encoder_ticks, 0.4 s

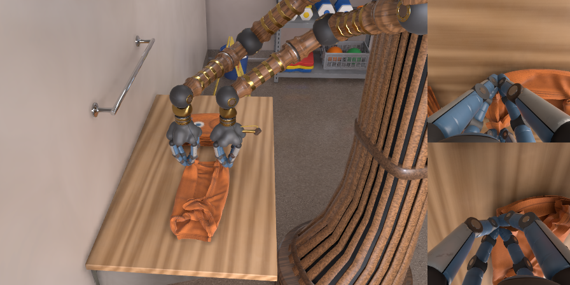R joints 44 45 -92 85 45 -85 -75, 655 -174 55, 0 0 -100, -48 88 0, 0, tips 0 -8 180, 13 -3 177, -1 12 178, -9 1 181. L joints -88 67 117 89 -65 -65 -73, 499 -126 55, 0 0 -100, -48 88 0, 1, tips 0 7 182, 8 -3 183, 1 -14 179, -10 -1 181. Torso joints 546. Base. Camera 788 1174 1080, -14 -81 -57, -98 20 -3
2549,2557,1005,3010,2556,1079,1191,0,0,-8,180,13,-3,177,-1,12,178,-9,1,181,1044,2808,3378,3057,1312,1312,1212,1,0,7,182,8,-3,183,1,-14,179,-10,-1,181,546,0,0,2048

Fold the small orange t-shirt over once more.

2521,2574,1024,3030,2566,1042,1218,0,0,19,161,-19,0,154,0,-23,153,28,0,151,1056,2836,3377,3106,1317,1284,1158,0,0,-25,162,-35,0,152,0,20,154,29,0,150,546,0,0,2048
